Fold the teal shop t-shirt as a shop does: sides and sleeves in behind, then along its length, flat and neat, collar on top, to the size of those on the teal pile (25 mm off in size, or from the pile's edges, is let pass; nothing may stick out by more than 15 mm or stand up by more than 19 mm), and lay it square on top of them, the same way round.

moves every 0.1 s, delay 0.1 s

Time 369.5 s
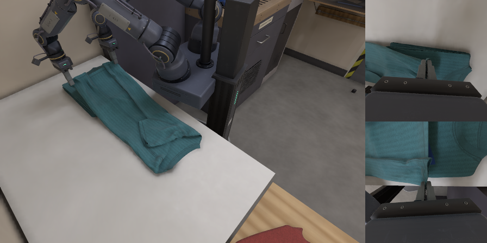C549 R409666499513598489429517568004e461570541 L365666454513598487429518568003e416557447

R494502506 L494502506
R491503509 L491503509
R490504510 L491504510
R489505510 L490504511
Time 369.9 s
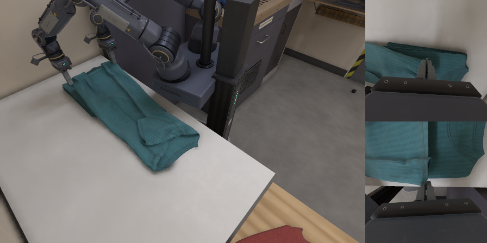C549 R406667502513598488429518568004e460572541 L362667456513598487429518568003e415560448

R489506511 L490505511501500501500
R489506511499500501500 L489506511
R490507511 L490507510
R490507510 L490506510
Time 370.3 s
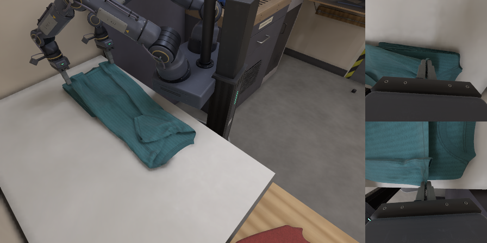C549 R400670506513598488429518568004e458577542 L357670461512599488429517568003e411564451

R491508509 L491506509
R492507508 L493507508
R494507507 L494507507
R495506507 L494507507
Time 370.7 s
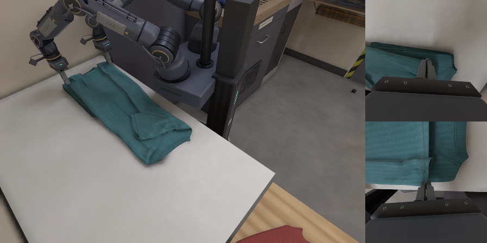C549 R396673510513598488429518568004e456582543 L353673465512599488429517568003e409570454

R495506506 L495506506500500500500
R496505504 L496505505
R498504503 L498504504
R500502502
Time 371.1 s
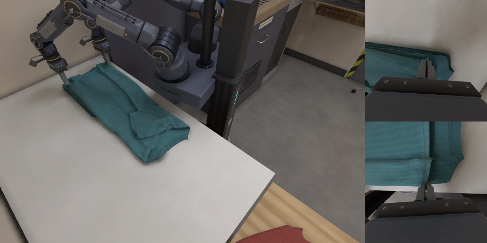C549 R394676512513598488429518568004e455586543 L351676467513598488429517568003e406574455

hold
R501499501 L501498500
hold
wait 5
R499504503501500500500 L499505502
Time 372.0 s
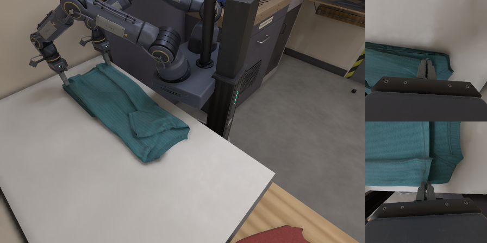C549 R394677512513598488429518568004e454587543 L350677467512598488429517568003e406575456

R496509505 L497510504
R496511505500500499500 L496511505499500499500
R498510504499500499500 L497510505498500499500
R499507503498500499500 L499509504498500499500
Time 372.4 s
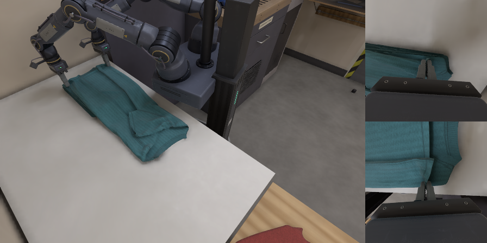C549 R392680514513598488429518568004e453591542 L349680468513598487429518568003e405579457

R499506503498500499500 L500507503499500499500
L499508503
R500506502
hold
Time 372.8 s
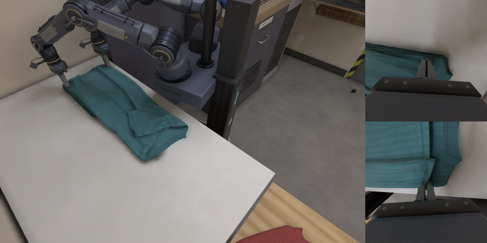C549 R392681514515598485429521567004e453594542 L349681468516598485429522567003e403582459

hold
hold
R499509503502500500510 L499511504501500501510
R498512504502501500516 L498514505502500502517
R498512505502501500500 L498514506
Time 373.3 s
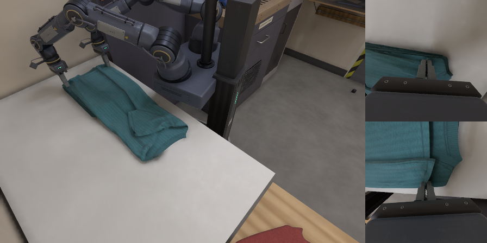C549 R392681514515598485429521567004e452594542 L349681468516598485429522567003e403583459

R497511505502500500520 L497513507502500501523
R496508505 L497509506501500501500
R494505507503500502505 L496509507502500502506
R494503507503500503500 L495506508503500502500
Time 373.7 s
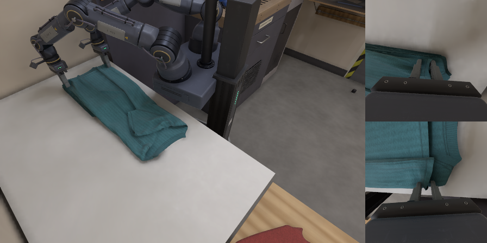C549 R391681515515598487429520568026e452596541 L347681470514598486429520567026e403583459

R494500507504500503504 L495503509504500503504
R494495507504500503500 L496498508504501503500
R495489506504500504500 L497492507504501504503
R499483503503500504500 L499485504504500504500
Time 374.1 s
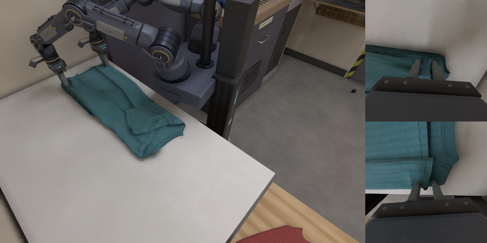C549 R388681518511599492429514569030e452594541 L345681473510599490428514568032e403582459

R502478500503500504504 L501478501504500504500
R505476497503500504500 L505476498504500504500
R508475494503500504500 L508475495504500504504
R512475490504500504500 L513474490503500503500
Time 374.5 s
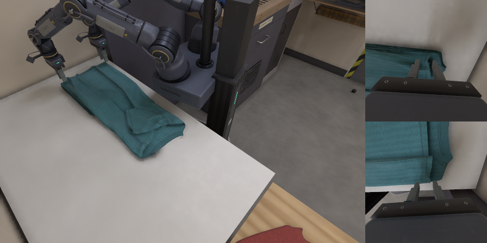C549 R388672517505600496428506569034e455585541 L345672473504600496428506569036e406574455

R516476486503500503500 L517476485503500503500
R521481482502500502500 L520481481
R522487482502500502500 L521487481502500502500
R515493488 L515493488
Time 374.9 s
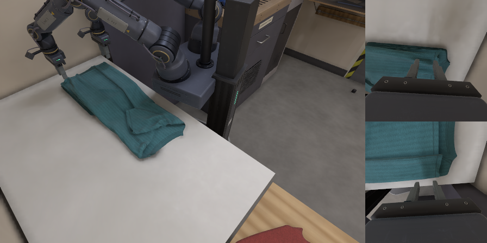C549 R395663511501600501428500569034e460572539 L352663466500600500428500569036e413561448

hold
hold
hold
R496503504499500499500 L497502505499500499500
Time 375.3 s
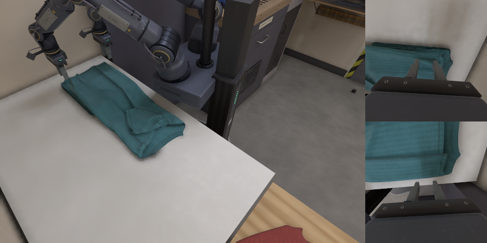C549 R397662509500600501428499569034e462569537 L354662464499600501428499569036e416558445

R491507509498500498500 L492506509498500498497
R486512513496500498500 L488510513497500497500
R485513513496500498500 L488512514497500497500
R487513512497500498500 L489513513497500497500
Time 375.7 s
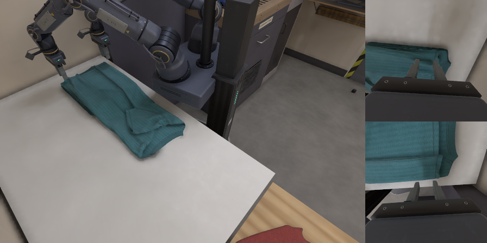C549 R392665513503600497428504569034e459574539 L350666468503600498428504569033e412563448

R490514510498500498500 L491513510497500498500
R493515508 L493513507498500499500
R495515506499500499497 L496514506499500499500
R497513504 L498514504
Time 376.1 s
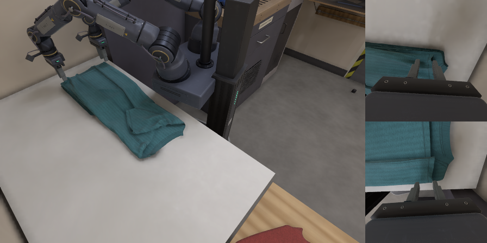C549 R388672517506600495428508569034e455584541 L346672472506600494428508569033e407572454

R499513503499500500500 L498512503
R500511503 L499510502
R500508502 L500508502
R501504500500500500500 L501505501
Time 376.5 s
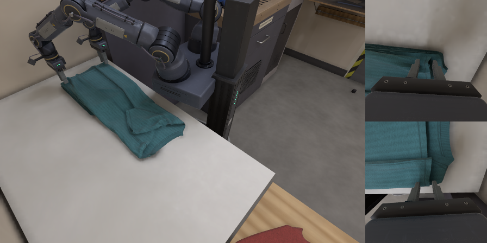C549 R387677518506600494428509569031e454589541 L345677473507600494428509569033e405577456

R501501500
hold
hold
hold
R503503499 L502502499499500500500
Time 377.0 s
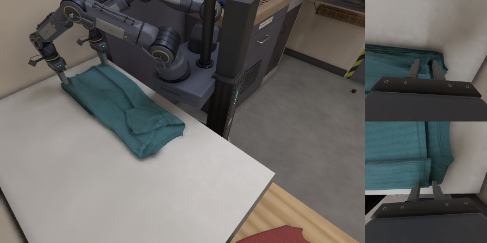C549 R386678518507600494428509569031e453590541 L345678473506600494428509569033e405578456

R504506498 L503505498
R503506499 L503505499499500499500
R502503500 L502503500
R502502500 L502502500
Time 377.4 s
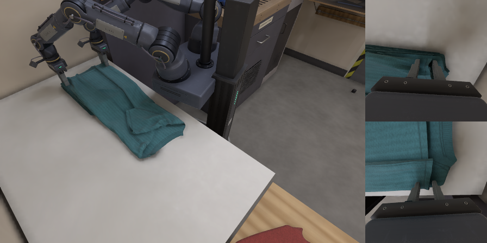C549 R387680517507600494428509569031e453591540 L345680473507599493428510569033e404579456

R502502500 L502502500
R502503500 L501502500
L501502500
hold
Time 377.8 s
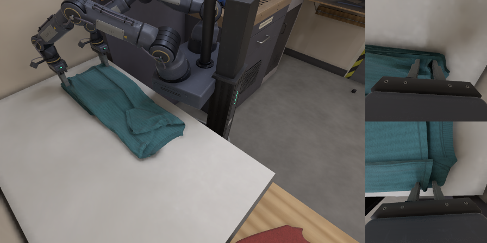C549 R387681517506600494428509569031e453591540 L345681473507599493428510569033e404580456

hold
hold
L502502500
R502502500
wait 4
R502502500500499500495 L502501499500500500495
R503501499 L503501499
R504501499500500500491 L504501498500500500491
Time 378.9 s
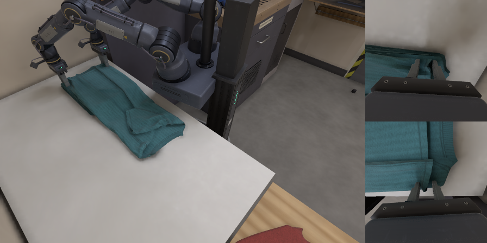C549 R387681517507600493428509568031e453591540 L345681473507599493428510569033e404580456

R504501498 L504501497
R504502498500500500490 L503501498500500501494
R503502499 L504501498
R503502499500500500495 L504502498500500500495
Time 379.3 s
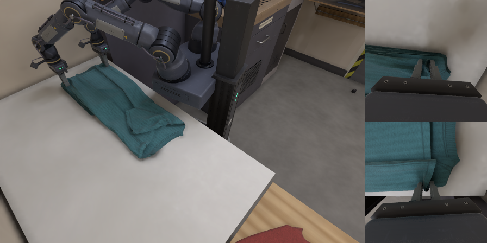C549 R388681516507600493428510568018e453590541 L346681472507600493428510569019e404579456

R504502498 L504502498
R504502499501500500496 L504502498500500500495
R504501498 L505501497
R504502499500500500497 L504501498500500500497
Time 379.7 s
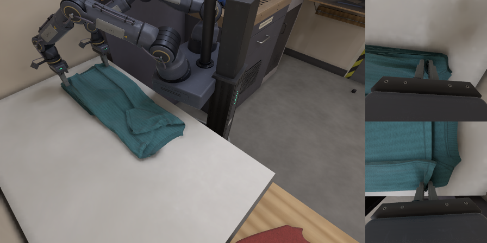C549 R389681516507600493428509569010e453590540 L347681471507600493428510569010e405578455

R504501499 L504501498
R504501499 L504501498
hold
R503502500
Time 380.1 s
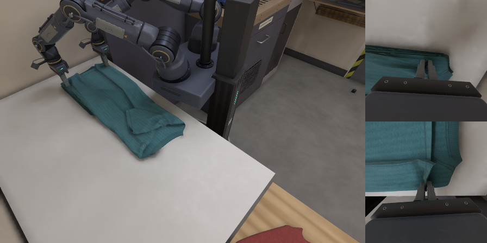C549 R389681515507600493428510569005e454589541 L348681470507600494428509569007e405577455

hold
L503502499
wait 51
R503500499 L503499499
R503498499 L503497499
R504495499500500499500 L503495499499500499500
R504493499 L503493499
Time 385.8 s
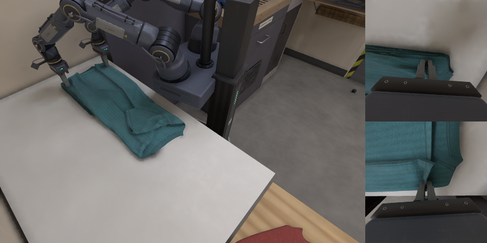C549 R390680515507600493428510569005e454588540 L348680470507600493428510569006e405576454

R504492498 L503491499499500500495
R504491497 L503490498
R505490497 L503489498
R505489497 L504489497
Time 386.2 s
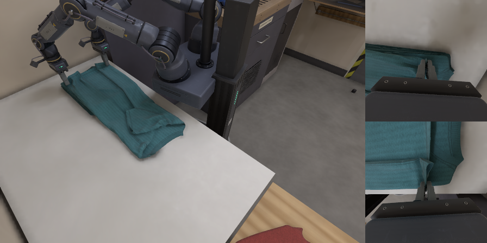C549 R391677514508599493428510569005e454586540 L349677469508599492428511569005e406574454

R506488496500500499500 L506488497
R507487494 L507487496499500499500
R509486493 L508486494
R510485492 L509485492
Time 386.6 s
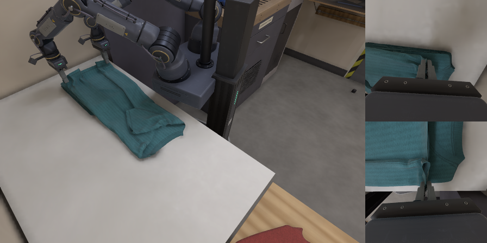C549 R393673512508599493428511569005e456582540 L351672468508599492428512568004e408570453

R512483491499500499500 L512483490
R513483489 L513482489499500499500
R514482488499500499500 L514481488
R516481486 L516481487
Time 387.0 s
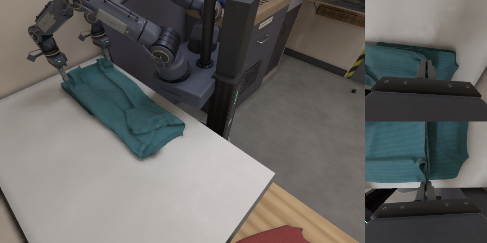C549 R397666508509599492428512568005e458576540 L355666464509599491428513568004e412564450

R517481486499500499500 L517481486499499499500
R517480485 L518480485
R517480486 L518480485
R518480485 L518479485
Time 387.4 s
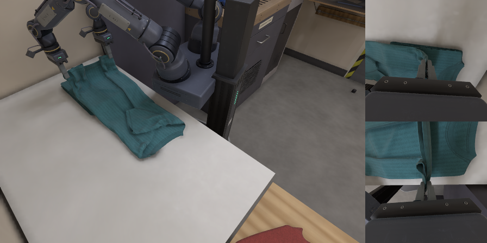C549 R403658501510599491428513568005e462568539 L361658458510599490428514568004e418556445

R517480485 L517479485
R516480486 L516480486
R517480486 L516480486
R517480486 L517479486
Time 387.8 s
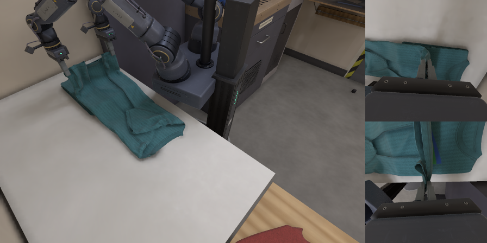C549 R410650495510599491428513568005e466561537 L368650451510599490428514568004e426548440

R517479486500500501500 L517478485501500500500
R517479486501500501500 L517479486501500501500
R517479485501500501500 L517479486501500501500
R517480485501500501500 L517479486501500501500
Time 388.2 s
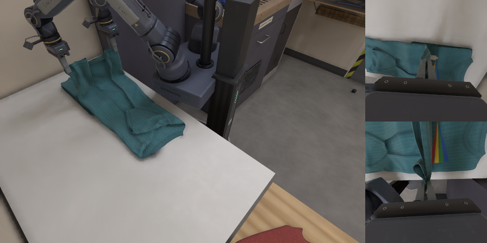C549 R416641489509599492428512568005e472555535 L374641445509599491428513568004e434542435

R517481485501500501500 L517480486501500501500
R517482485502500502500 L517481485501500502500
R518482485 L518482484501500502500
R518484485501500501500 L518483485502500501500
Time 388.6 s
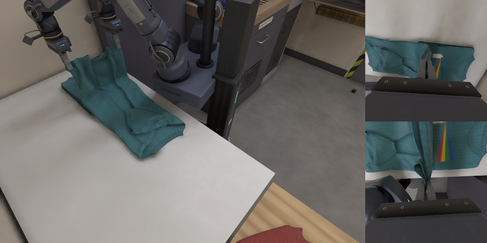C549 R423633482507600494428509569005e477549532 L381633438507599493428510568004e445537430

R518484485501500501500 L518484485502500501500
R518486485502500502500 L518486485501500501500
R518486484 L518486485501500502500
R518487484501500502500 L518486484501500502500
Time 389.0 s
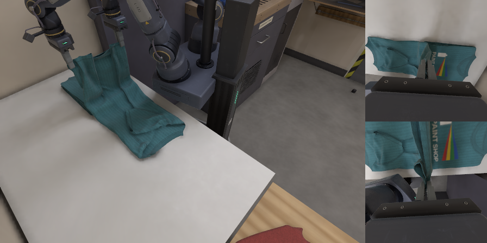C549 R430627475505600496428506569005e482545529 L388626432505600495428507569004e455533425

R518488485501500502500 L518487485502500502500
R518489485502500502500 L517489486
R518492485502500502500 L517491485501500501500
R517494486502500502500 L517494485502500502500
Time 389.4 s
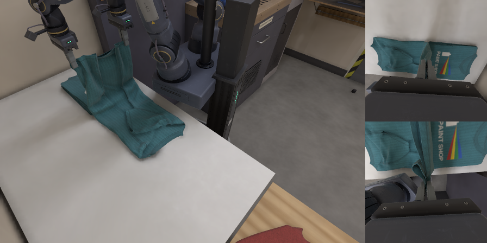C549 R437622468502600499428503569005e487541525 L395621425502600497427504569004e466531422

R516497487 L517496487502500502500
R515498487501500502500 L516498488502500502500
R514500488502500502500 L514500488501500502500
R515501489502500502500 L514501488502500502500
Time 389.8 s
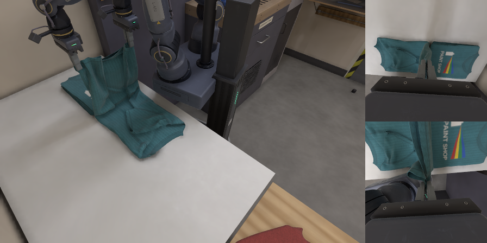C549 R443620462500600501428499569005e490540521 L401620419500600500427500569004e474531421

R514502490502500502500 L513501489502500502500
R512502491502500502500 L512501490502500502500
R511503491 L512502491501500502500
R510503492501500502500 L510503493501500502500
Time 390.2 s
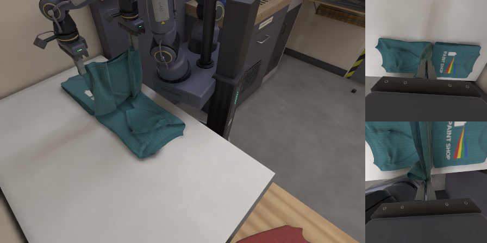C549 R449621457497600504428495569005e493539517 L406621414497600503428496569004e480530420

R507502495 L506501496
L503500499
hold
hold
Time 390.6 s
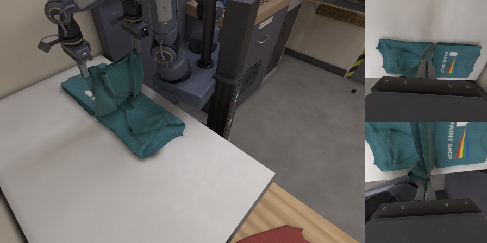C549 R451622455495600505428493569005e494539515 L409622411495600504428494569004e482530420

hold
hold
hold
hold
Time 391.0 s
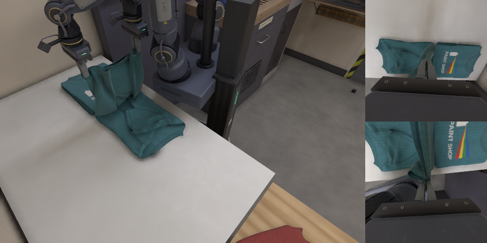C549 R451622455495600505428493569005e494539515 L409622412496600504428494569004e482530420

hold
hold
hold
hold
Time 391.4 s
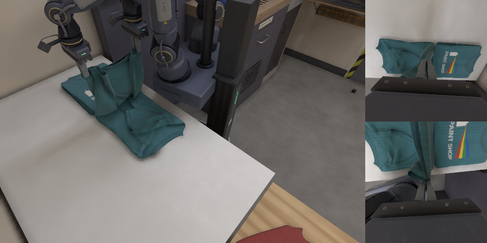C549 R451622455495600505428493569005e494539515 L409622412496600504428494569004e482530420

hold
hold
hold
hold
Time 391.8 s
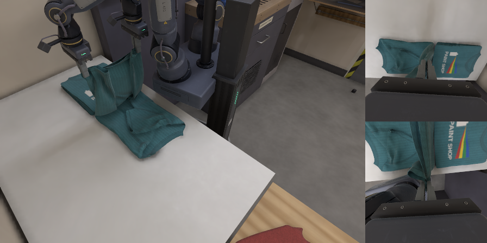C549 R451622455495600505428493569005e494539515 L409622412496600504428494569004e482530420

R500500502 L500499501 B499500500
L499499502 B498500500
R499499503 L499499503 B497501500
R498499503 L498499503 B496501500
